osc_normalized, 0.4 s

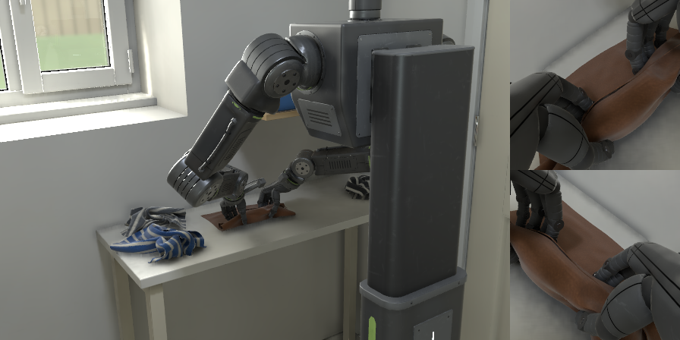R 516 -51 816, -3 27 -96, 98 21 3, 19, tips 13 24 103, 18 56 105, 4 56 104, -10 59 102, -23 61 92. L 515 36 816, -2 -27 -96, -98 21 -3, 18, tips 13 -25 104, 18 -57 105, 4 -55 104, -10 -52 102, -23 -53 92. Base. Camera -798 792 1420, 82 -50 -29, -53 -85 -3

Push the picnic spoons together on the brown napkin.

[0.000, 0.000, 0.000, 0.000, 0.000, 0.000, 0.92, 0.001, 0.011, 0.004, 0.000, -0.008, 0.001, 0.000, -0.010, 0.000, 0.000, 0.000, 0.000, 0.000, 0.000, 0.000, 0.000, 0.000, 0.000, 0.000, 0.000, 0.000, 0.93, -0.005, -0.007, -0.001, 0.000, 0.000, 0.000, 0.000, 0.000, 0.000, 0.000, 0.000, 0.000, 0.000, 0.000, 0.000, 0.000, 0.000, 0.000]
